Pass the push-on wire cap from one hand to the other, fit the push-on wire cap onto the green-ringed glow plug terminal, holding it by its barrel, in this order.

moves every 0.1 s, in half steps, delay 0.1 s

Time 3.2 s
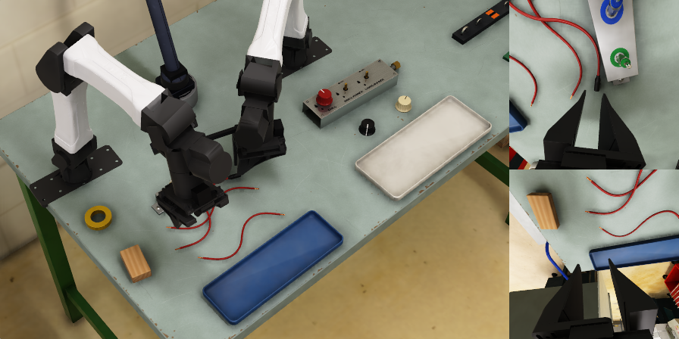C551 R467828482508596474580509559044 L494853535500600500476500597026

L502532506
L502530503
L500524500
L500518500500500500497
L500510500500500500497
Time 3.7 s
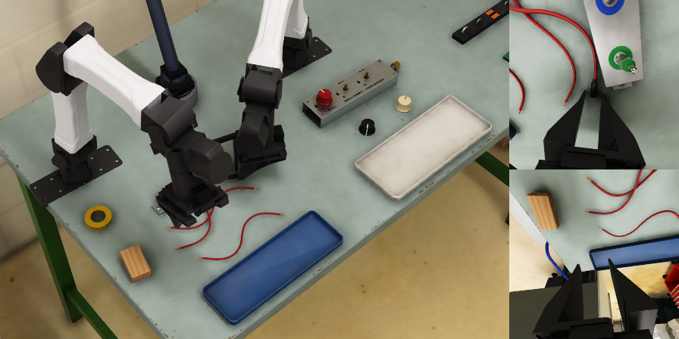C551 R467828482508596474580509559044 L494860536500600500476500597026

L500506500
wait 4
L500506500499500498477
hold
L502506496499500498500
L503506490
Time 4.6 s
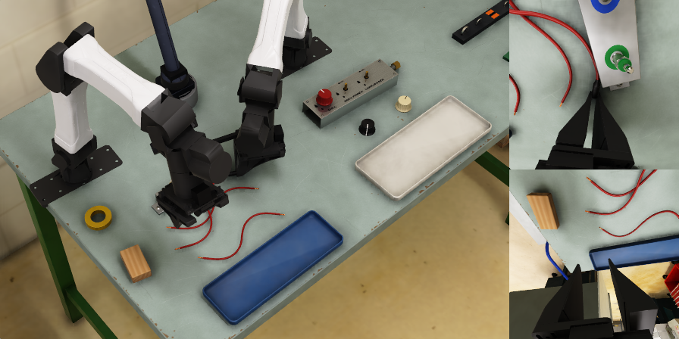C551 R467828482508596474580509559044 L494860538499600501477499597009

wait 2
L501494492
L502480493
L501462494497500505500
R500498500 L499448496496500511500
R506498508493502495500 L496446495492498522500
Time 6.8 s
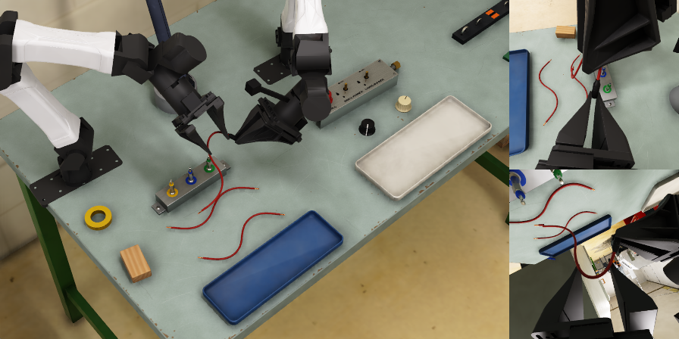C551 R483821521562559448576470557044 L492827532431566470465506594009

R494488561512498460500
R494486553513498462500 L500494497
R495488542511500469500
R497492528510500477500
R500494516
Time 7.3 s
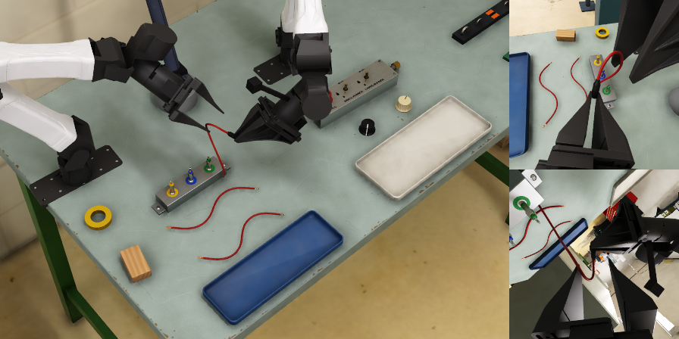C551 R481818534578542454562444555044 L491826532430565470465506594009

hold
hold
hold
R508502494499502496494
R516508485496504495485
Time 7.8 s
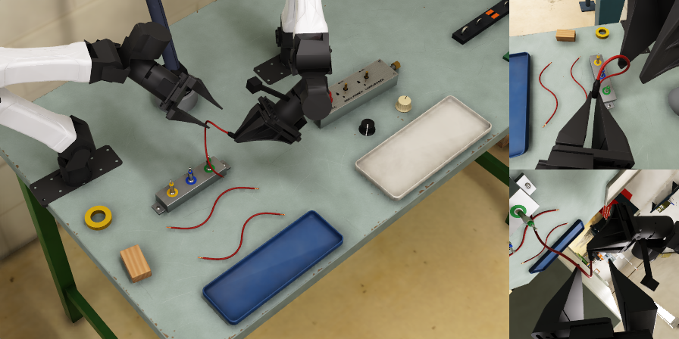C551 R481818536580539455560441554044 L491826532430565470465506594009

R527516476493506495500
R532518470492506493500
R529514475495504494500
R520508484
R512504493
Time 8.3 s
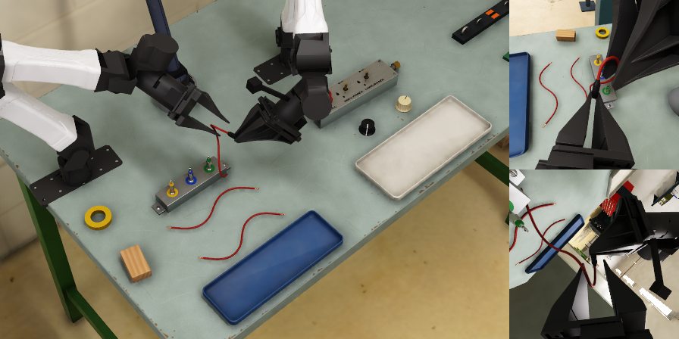C551 R485821532579535450560441554029 L491826532430565470465506594009

R506500498
hold
hold
R504498502500500497497
R507496499
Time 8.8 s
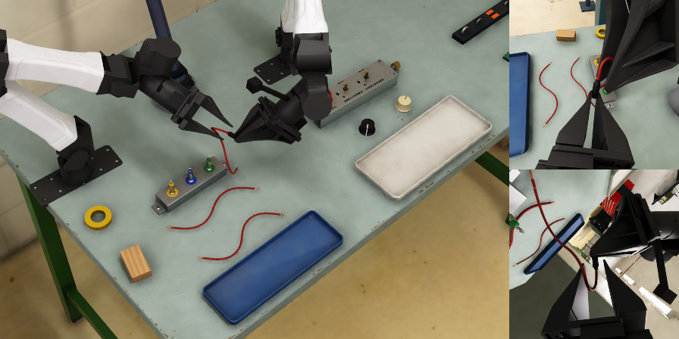C551 R487823530579535449560441554029 L491826532430565470465506594009

R512496496500500497495
R515498493
R518498494
R516498495
R513500497
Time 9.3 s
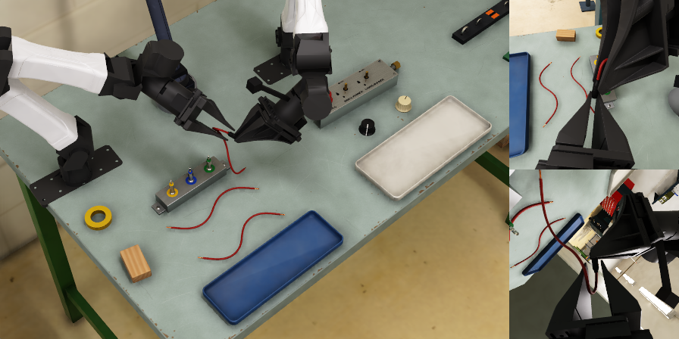C551 R489823529579534449560441553021 L491826532430565470465506594009

hold
R506496501500498500497
hold
R501498502500500500480
hold
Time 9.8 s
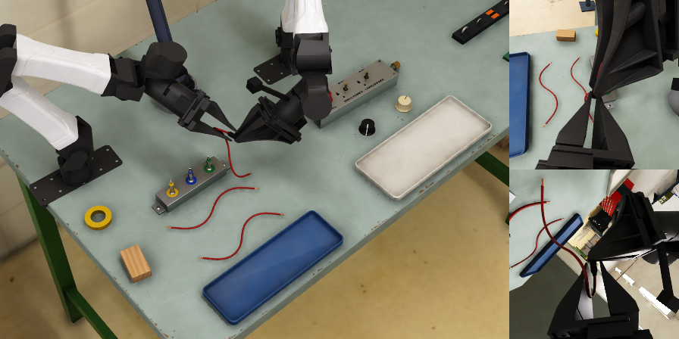C551 R490823528579534449560441554019 L491826532430565470465506594009

hold
hold
hold
hold
hold
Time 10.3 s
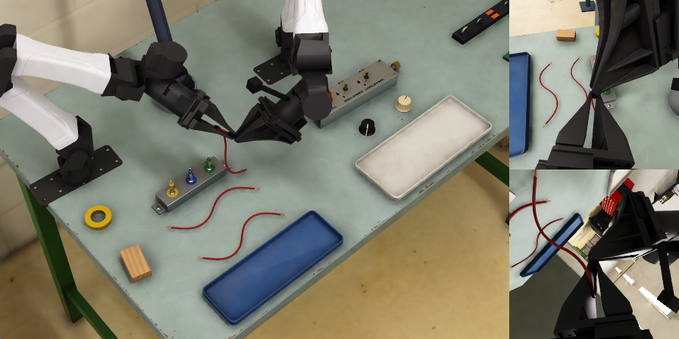C551 R490823529579534449560441554009 L491826532430565470465506594009

L500496497500500503517
hold
hold
hold
L503496500498500501500
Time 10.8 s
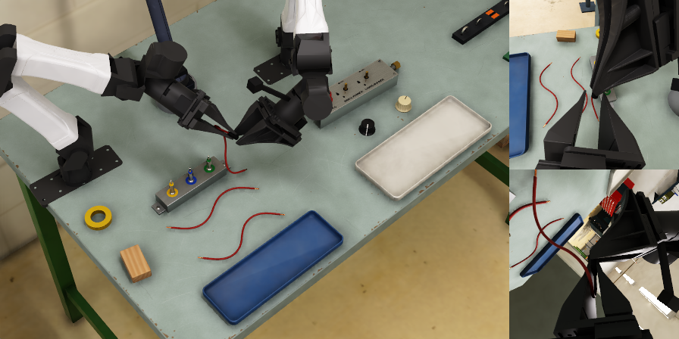C551 R490823529579534449560441554009 L492826531430564470465506594026

L508494504499502498500
L519492511498504494500
R500500500500498500500 L533490520497508490500
R498502501498496504500 L547490524496512482500
R498504504493490508500 L555494528494516477500
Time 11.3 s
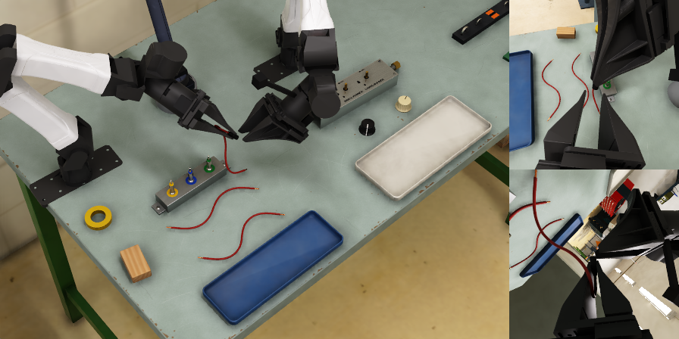C551 R490823529579535450560441554009 L496825534432567471468509594026

R494506505490486516500 L559498530493520472500
R492510506486480521500 L561504528494524469500
R491512507486476524500 L559506527494524467500
R489514509484474525500 L558508525494524467500
R489512509484472525500 L558506525493526465500
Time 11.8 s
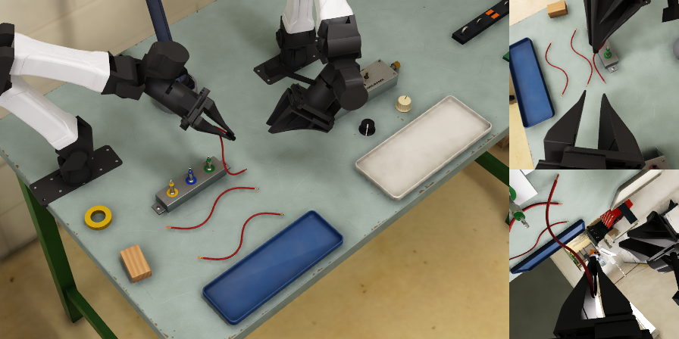C551 R489825530580541456559453565009 L508825539443579476486519597026

R488512507485472522500 L558506525493526465500
R488510507485470522500 L559506527493526465500
R486510508485470522500 L559506527493524465500
R483508508486470521500 L557506524491524466500
R483508508486468521500 L551506523491524466500
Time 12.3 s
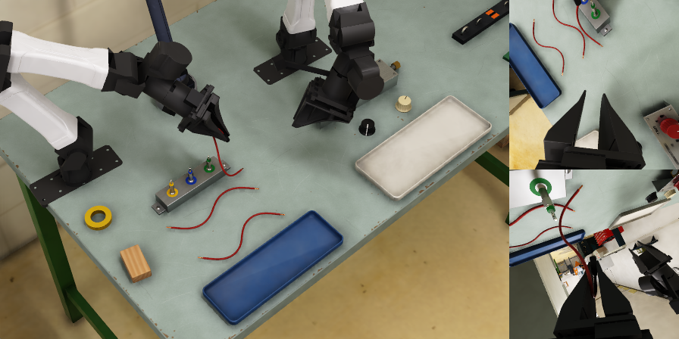C551 R486828531580552470548475584009 L523826545465592481514526596026

R482508509486468521500 L540508525493526465500
R482504509486466521500 L523508525493526465500
R481504508488466520500 L501512524491524466500
R481504508489466519500 L480514523491524466500
R479502509488466517500 L470516524490524465500
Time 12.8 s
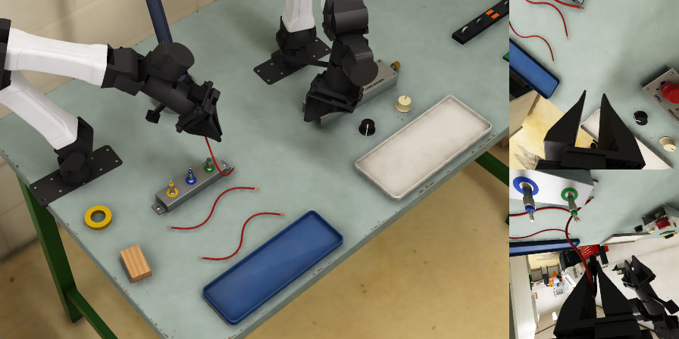C551 R482829533577562484527491596009 L528829551486597479539525589026

R480500510490466516500 L463516524491524463500
R483500508491468512500 L460514524491524463500
R487500506495476509500 L460514524491524466500
R491500505497484505500 L462514523491524466500
R495498504 L460516524491522466500
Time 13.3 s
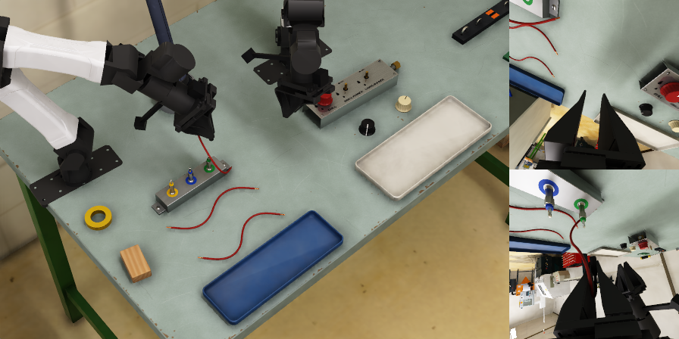C551 R478830535572569497506499600009 L520832556507596473560517578026

L460516524490522465500
L460516524490522465500
L461514521491522466500
L465512520494518469500
L471510518496516475500
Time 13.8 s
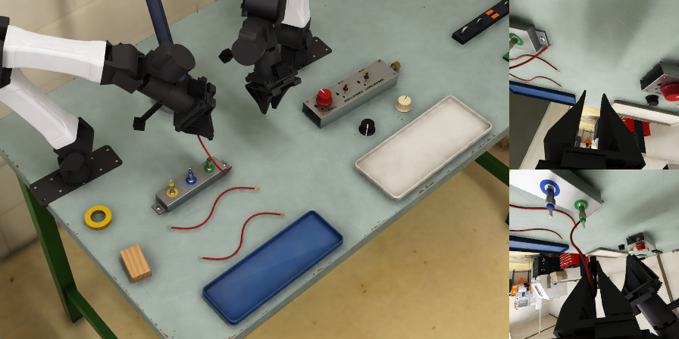C551 R478830535572569498503500600009 L511835561526589464577503564026

L481508515498510481500
L490506510499506488500
L498504507
hold
hold
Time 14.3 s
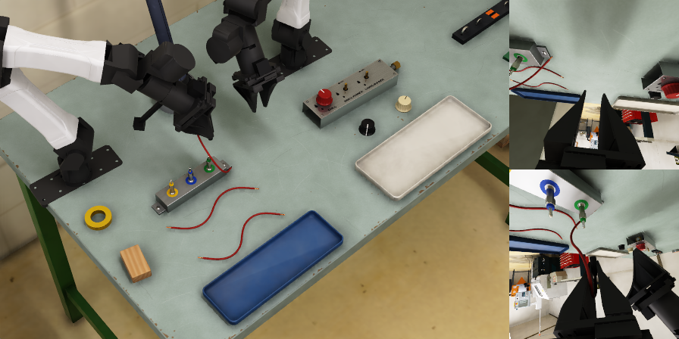C551 R478830535572569498503500600009 L506837564534584458582495556026

hold
R498514497501498502500
R495530494502498503500
R493546491504500505500
R493550491504500505500
R495542494
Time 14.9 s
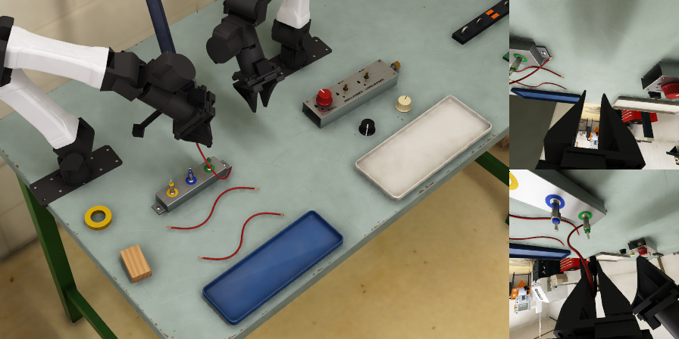C551 R477836534570571499503498600009 L506837564534584458582494556026

R500526497501498502500
R502512499
hold
hold
hold
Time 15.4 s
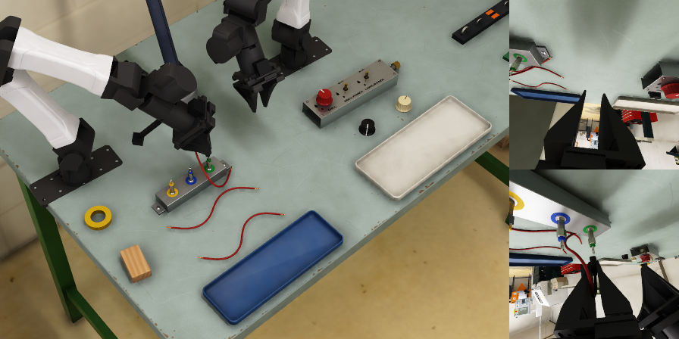C551 R476840533569572500503497600009 L506837564534584458582494556026

R504500502
hold
R502500503
R504502505503500500500
R502506503
R502508503501500502500
R502508503
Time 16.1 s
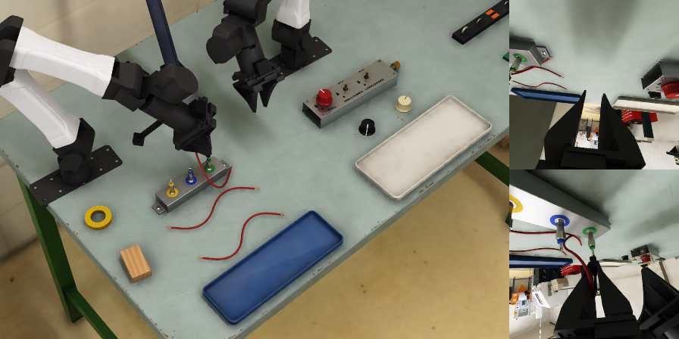C551 R476841533568573500503497600009 L506837564534584458582494556026

R500510503
R496510501501500502500
R493512501501500504500
R493512501
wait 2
R494506502
R497500502501500502500
R498498501
R500498503
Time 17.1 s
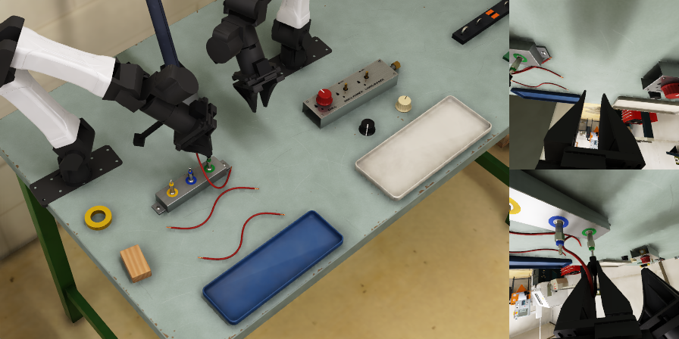C551 R476842534568573501503497600009 L506837564534584458582494556026

R500502503
R498508501
R496510501500500503500
R493512501
R493510501501500504500
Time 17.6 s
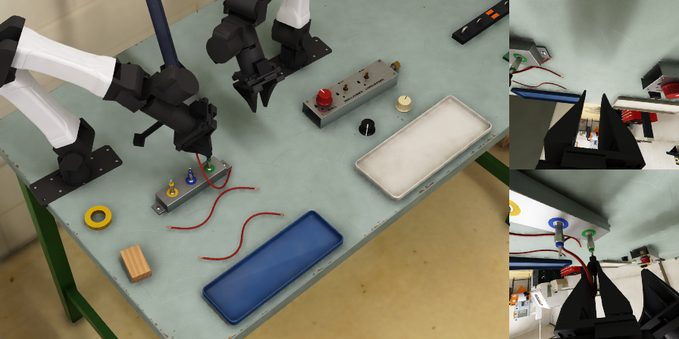C551 R476842534568573501502497600009 L506837564534584458582494556026

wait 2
R494508502500500503500
R496508501
R496512501
R493516501
R490520500501500504500
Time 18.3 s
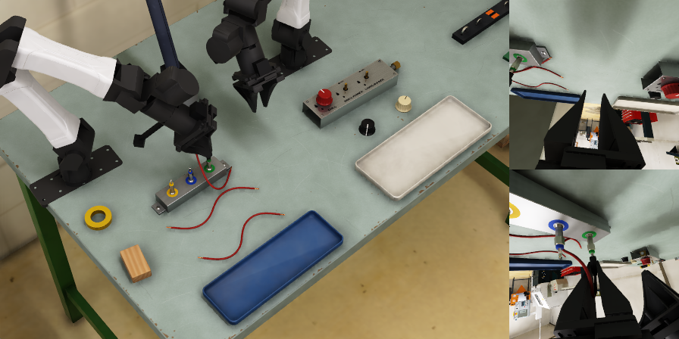C551 R476843534568573501502497600009 L506837564534584458582494556026

R486524501501500507500
R480530503501500512500
R476532501501500514500
R471534502502500516500
R470534504501500517500
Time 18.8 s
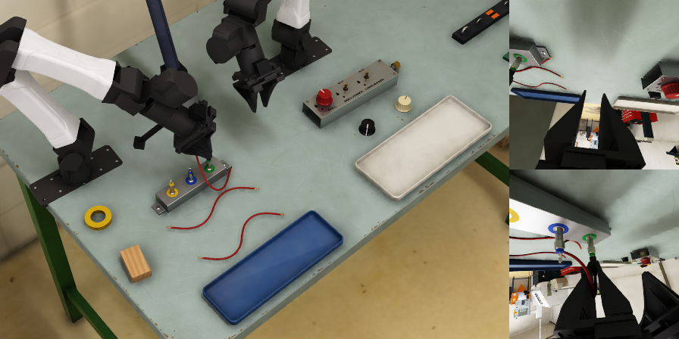C551 R476845534568574501503497600009 L506837564534584458582494556026

R468532505
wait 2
R477522503503500513500
R486514501502500509500
R494504502501500504500
R502496503502500499500
R506494501
R506496501502500499500
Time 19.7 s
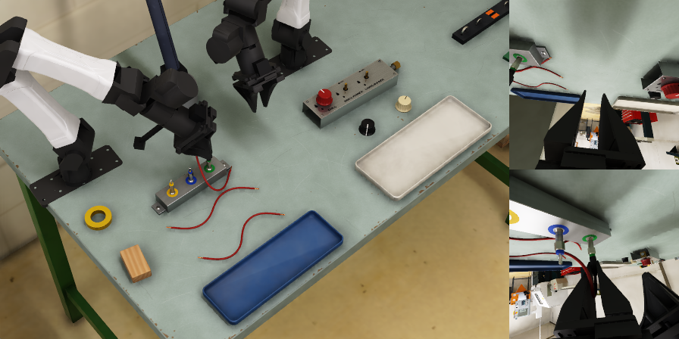C551 R476845534569573501503497600009 L506837564534584458582494556026

hold
hold
R506496501500498497515
hold
hold
R505498503500500497500
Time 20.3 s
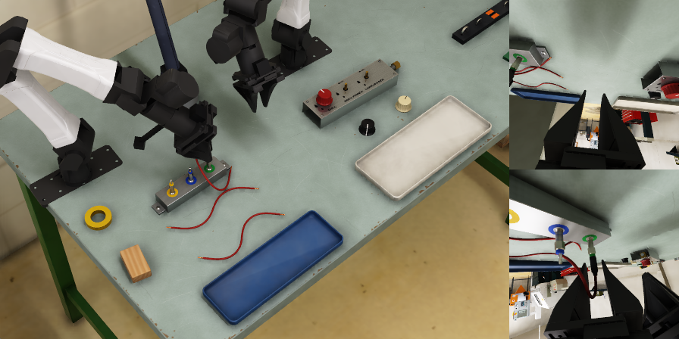C551 R476844534568573501502496600024 L506837564534584458582494556026

R502494503
R494490499500500500500
R482478499
R468462502
R456446502
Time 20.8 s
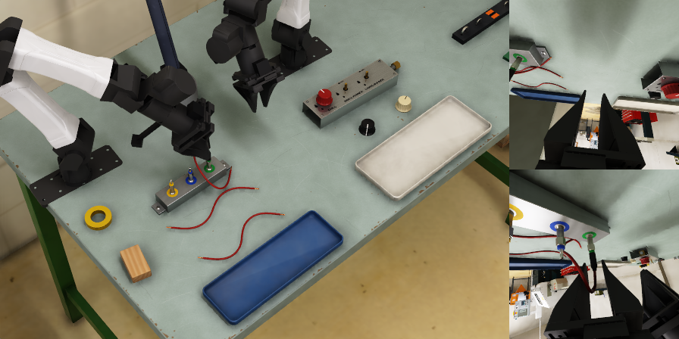C551 R474842534569573501502496600024 L506837564534584458582494556026

R444434503500500503500
R441434503
R453448502
R468468502
hold
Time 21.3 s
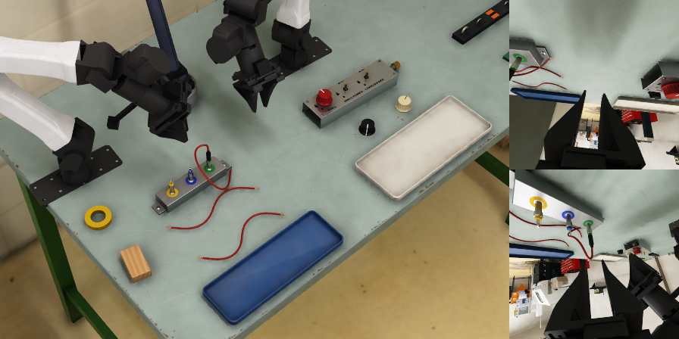C551 R464829534568573501502497600024 L506837564534584458582494556026

hold
hold
hold
hold
hold
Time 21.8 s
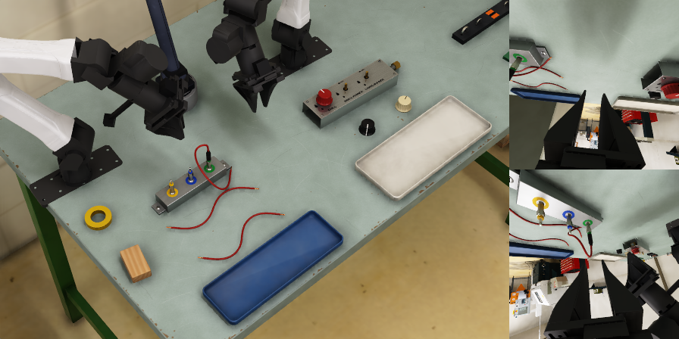C551 R463827534568573501502497600024 L506837564534584458582494556026

hold
hold
hold
hold
hold
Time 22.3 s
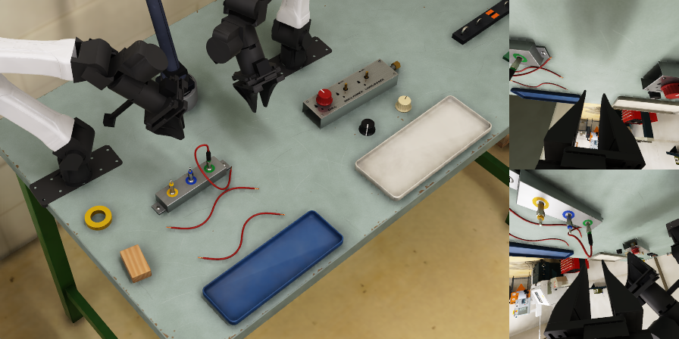C551 R463827534568573501502497600024 L506837564534584458582494556026

done
